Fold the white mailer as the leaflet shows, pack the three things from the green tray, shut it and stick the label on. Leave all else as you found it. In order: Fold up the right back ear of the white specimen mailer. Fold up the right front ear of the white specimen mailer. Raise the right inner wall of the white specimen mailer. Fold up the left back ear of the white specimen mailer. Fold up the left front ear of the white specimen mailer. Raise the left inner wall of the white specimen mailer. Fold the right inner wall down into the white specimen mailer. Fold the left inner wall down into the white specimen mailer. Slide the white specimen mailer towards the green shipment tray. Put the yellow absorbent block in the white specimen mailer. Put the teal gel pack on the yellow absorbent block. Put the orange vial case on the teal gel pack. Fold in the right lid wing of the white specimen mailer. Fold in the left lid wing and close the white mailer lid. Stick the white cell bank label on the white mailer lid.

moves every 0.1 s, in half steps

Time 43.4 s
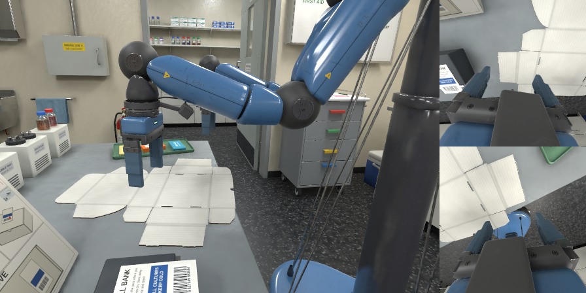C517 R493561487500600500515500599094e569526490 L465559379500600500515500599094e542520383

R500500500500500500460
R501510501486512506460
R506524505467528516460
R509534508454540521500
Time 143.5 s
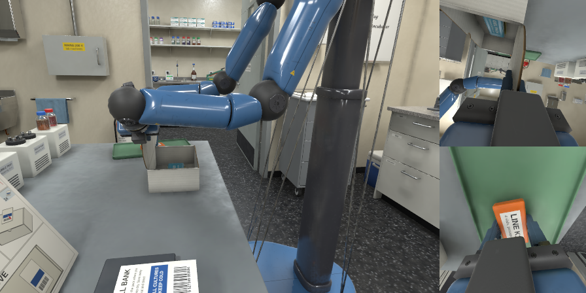C517 R429592524500600500450500586056e507518524 L449552432489552585401503485007e532521406

R503498500500500500497
R500498500500500500497
hold
R500500500500500500497
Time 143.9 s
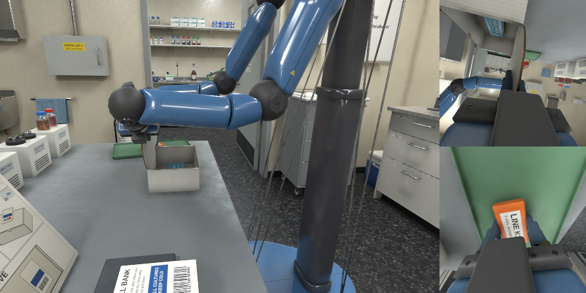C517 R429592524500600500450500586056e507518524 L449552432489552585401503485007e532521406

R500480500
R500444500
R520424493499504501500
R554422482500508500500
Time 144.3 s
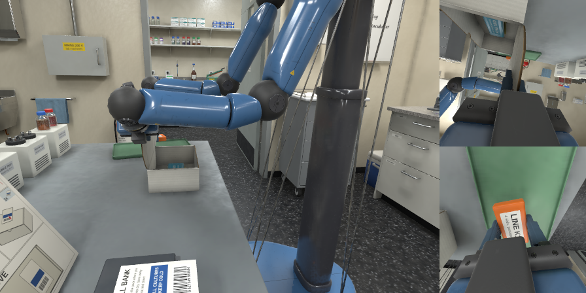C517 R432579523499600500451500587056e511520524 L449552432489552585401503485007e532521406

R585434469500514500500
R600454461500518500500
R601470448500518497500
R593476430500518497500
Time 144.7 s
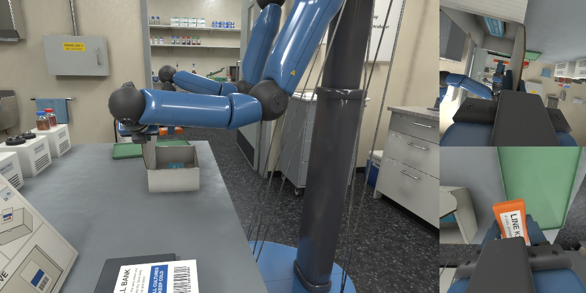C517 R453569513499600500463500593056e529526522 L450552432489552585401503485007e532521406

R572482412499518499500
R547490394499516499500
R530496384499514499500
R517500380499512499500
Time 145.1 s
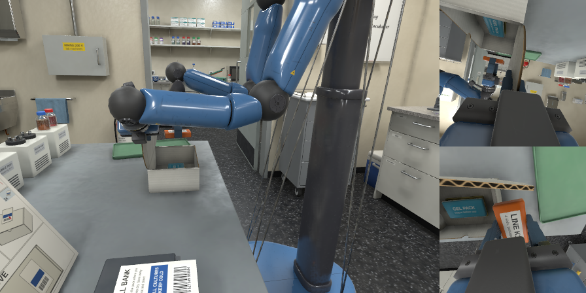C517 R462567490499600500474500597056e536527519 L449552432489552585401503485007e532521406

R510502379499512499500
R510500376499512499500
R508508381500512500500
R506524389500510500500
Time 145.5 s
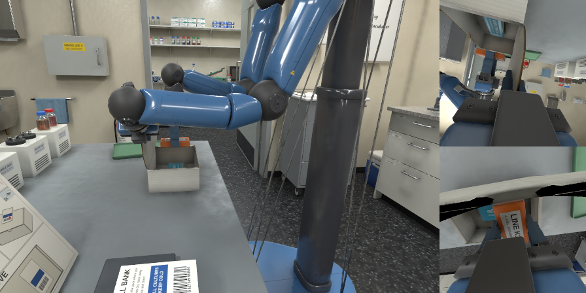C517 R464569464499600501482499598056e529525510 L449552432489552585401503485007e532521406

R503546416497508500500
R499572459497504500500
R497576489
R499558499
